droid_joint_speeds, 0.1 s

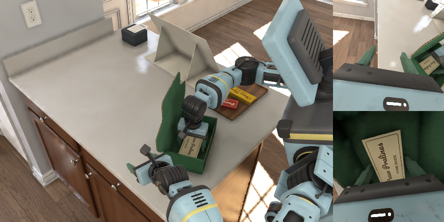R joints 111 -1 -91 76 88 -88 -23, 485 79 16, 0 0 -100, 99 17 0, 87. L joints 138 83 -113 118 81 -31 13, 551 348 164, 77 -40 -50, -46 -89 0, 70. Torso joints 432. Base. Camera 159 885 969, 36 -66 -66, -88 -48 0

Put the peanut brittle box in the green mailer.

[0.07, 0.01, 0.07, 0.01, 0.05, -0.08, 0.00, 0.20, 0.00, 0.00, 0.00, 0.00, 0.00, 0.00, 0.00, 0.36, 0.000, 0.000, 0.000, 0.00]
